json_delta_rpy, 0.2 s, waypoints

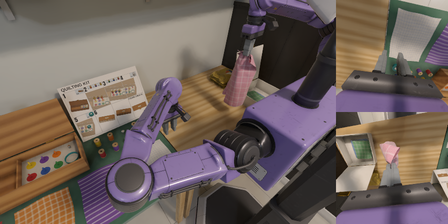R 390 -173 394, -4 0 -100, -7 100 0, 2. L 347 287 180, 0 0 -100, -1 100 0, 29. Base. Camera -65 541 717, 64 -38 -67, -53 -85 -2

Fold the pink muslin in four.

{"right": {"position": {"x": -1.4, "y": -17.9, "z": 0.9}, "rotation": {"roll": 0.0, "pitch": 0.0, "yaw": -2.5}, "grip": 0.03}, "left": {"position": {"x": 0.2, "y": 0.2, "z": 0.0}}}
